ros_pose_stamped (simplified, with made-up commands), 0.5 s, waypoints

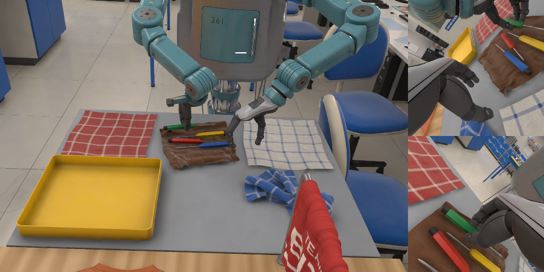R 450 -96 42, 0 0 -100, -93 -37 0, 14, tips 16 32 125, 22 61 125, 4 61 126. L 567 93 82, 15 0 -99, -37 93 -6, 61, tips 15 -9 124, 21 -85 125, 4 -85 125. Base. Camera 1446 62 685, -82 -8 -56, -13 99 5
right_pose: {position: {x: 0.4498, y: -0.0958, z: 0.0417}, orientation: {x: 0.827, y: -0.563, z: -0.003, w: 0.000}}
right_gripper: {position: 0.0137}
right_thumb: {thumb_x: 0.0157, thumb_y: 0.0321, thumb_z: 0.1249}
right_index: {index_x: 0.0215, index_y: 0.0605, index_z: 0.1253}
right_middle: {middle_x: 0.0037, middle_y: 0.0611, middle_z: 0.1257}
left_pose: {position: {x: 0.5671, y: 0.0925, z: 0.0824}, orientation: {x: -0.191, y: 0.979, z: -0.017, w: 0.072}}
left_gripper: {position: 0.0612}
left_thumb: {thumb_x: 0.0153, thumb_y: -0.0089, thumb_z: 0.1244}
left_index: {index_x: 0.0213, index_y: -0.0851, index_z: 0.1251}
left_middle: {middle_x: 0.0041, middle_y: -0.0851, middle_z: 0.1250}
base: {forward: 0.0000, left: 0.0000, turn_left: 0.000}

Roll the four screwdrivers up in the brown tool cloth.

right_pose: {position: {x: 0.4495, y: -0.0961, z: 0.0250}, orientation: {x: 0.824, y: -0.567, z: -0.001, w: 0.001}}
right_gripper: {position: 0.0000}
right_thumb: {thumb_x: 0.0161, thumb_y: 0.0455, thumb_z: 0.1212}
right_index: {index_x: 0.0210, index_y: 0.0529, index_z: 0.1228}
right_middle: {middle_x: 0.0041, middle_y: 0.0558, middle_z: 0.1238}
left_pose: {position: {x: 0.5671, y: 0.0926, z: 0.0828}, orientation: {x: -0.188, y: 0.979, z: -0.013, w: 0.074}}
left_gripper: {position: 0.0614}
left_thumb: {thumb_x: 0.0153, thumb_y: -0.0088, thumb_z: 0.1244}
left_index: {index_x: 0.0212, index_y: -0.0853, index_z: 0.1251}
left_middle: {middle_x: 0.0042, middle_y: -0.0853, middle_z: 0.1250}
base: {forward: -0.0002, left: 0.0005, turn_left: 0.000}
